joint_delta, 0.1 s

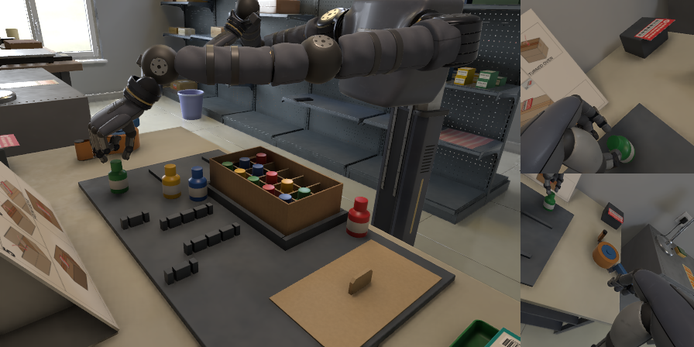R joints 55 58 -38 130 57 -98 54, 472 -246 191, 0 0 -100, 100 0 0, 96, tips 15 -12 123, 21 106 124, 4 106 125, -13 107 122, -28 104 102. L joints 82 -3 -60 16 57 -52 21, 801 63 95, 0 -18 -98, -100 1 0, 15, tips 15 -26 124, 15 -69 126, 7 -44 74, -10 -41 66, -21 -39 60. Torso joints 632. Base. Camera 824 847 386, -38 -83 -41, -91 41 3

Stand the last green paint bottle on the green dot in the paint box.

R500501500500500501500500 L492498501494498510497493t500496500i500506499m500500500r500500500l500500500 B500500500
